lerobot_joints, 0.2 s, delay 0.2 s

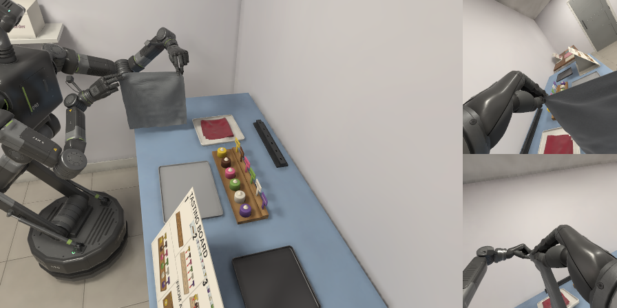R joints 51 0 -89 119 -64 -82 126, 345 179 1136, 64 77 6, 53 -49 69, 0, tips 15 45 124, 25 48 125, 6 48 126, -10 43 56, -22 42 51. L joints 58 39 -6 79 92 -79 -38, 584 283 1139, 35 -49 -80, -47 64 -60, 0, tips 17 -49 124, 27 -53 126, 5 -40 121, -10 -43 56, -22 -42 51. Torso joints 289. Base. Camera 923 -958 1770, -4 75 -66, 99 12 7
{"right_j1.pos": 51.4, "right_j2.pos": -0.4, "right_j3.pos": -89.1, "right_j4.pos": 119.2, "right_j5.pos": -63.6, "right_j6.pos": -82.2, "right_j7.pos": 126.1, "right_grip.pos": 0, "right_thumb_x.pos": 15.4, "right_thumb_y.pos": 44.7, "right_thumb_z.pos": 124.0, "right_index_x.pos": 24.8, "right_index_y.pos": 48.2, "right_index_z.pos": 125.1, "right_middle_x.pos": 5.6, "right_middle_y.pos": 47.7, "right_middle_z.pos": 125.7, "right_ring_x.pos": -10.2, "right_ring_y.pos": 43.1, "right_ring_z.pos": 55.9, "right_little_x.pos": -21.9, "right_little_y.pos": 41.6, "right_little_z.pos": 50.7, "left_j1.pos": 58.0, "left_j2.pos": 38.6, "left_j3.pos": -5.8, "left_j4.pos": 78.9, "left_j5.pos": 91.9, "left_j6.pos": -78.9, "left_j7.pos": -38.5, "left_grip.pos": 0, "left_thumb_x.pos": 17.0, "left_thumb_y.pos": -48.5, "left_thumb_z.pos": 123.5, "left_index_x.pos": 26.9, "left_index_y.pos": -52.6, "left_index_z.pos": 126.4, "left_middle_x.pos": 5.3, "left_middle_y.pos": -39.9, "left_middle_z.pos": 121.0, "left_ring_x.pos": -9.8, "left_ring_y.pos": -43.3, "left_ring_z.pos": 55.7, "left_little_x.pos": -22.0, "left_little_y.pos": -41.9, "left_little_z.pos": 50.9, "t1.pos": 288.5, "forward.pos": 0.0, "left.pos": 0.0, "turn_left.pos": 0.0}

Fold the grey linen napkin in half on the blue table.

{"right_j1.pos": 50.3, "right_j2.pos": 2.8, "right_j3.pos": -89.9, "right_j4.pos": 119.9, "right_j5.pos": -64.7, "right_j6.pos": -81.1, "right_j7.pos": 128.5, "right_grip.pos": 1, "right_thumb_x.pos": 20.3, "right_thumb_y.pos": 78.3, "right_thumb_z.pos": 105.0, "right_index_x.pos": 17.5, "right_index_y.pos": 31.2, "right_index_z.pos": 116.7, "right_middle_x.pos": 4.3, "right_middle_y.pos": 30.8, "right_middle_z.pos": 114.2, "right_ring_x.pos": -10.3, "right_ring_y.pos": 43.1, "right_ring_z.pos": 55.5, "right_little_x.pos": -21.5, "right_little_y.pos": 41.6, "right_little_z.pos": 50.7, "left_j1.pos": 55.9, "left_j2.pos": 37.5, "left_j3.pos": -6.1, "left_j4.pos": 79.8, "left_j5.pos": 91.1, "left_j6.pos": -77.2, "left_j7.pos": -39.3, "left_grip.pos": 0, "left_thumb_x.pos": 19.5, "left_thumb_y.pos": -80.0, "left_thumb_z.pos": 105.3, "left_index_x.pos": 17.8, "left_index_y.pos": -30.1, "left_index_z.pos": 116.7, "left_middle_x.pos": 3.4, "left_middle_y.pos": -30.8, "left_middle_z.pos": 115.0, "left_ring_x.pos": -10.3, "left_ring_y.pos": -43.0, "left_ring_z.pos": 55.6, "left_little_x.pos": -21.7, "left_little_y.pos": -41.9, "left_little_z.pos": 50.9, "t1.pos": 288.5, "forward.pos": 0.2, "left.pos": -0.1, "turn_left.pos": 0.0}
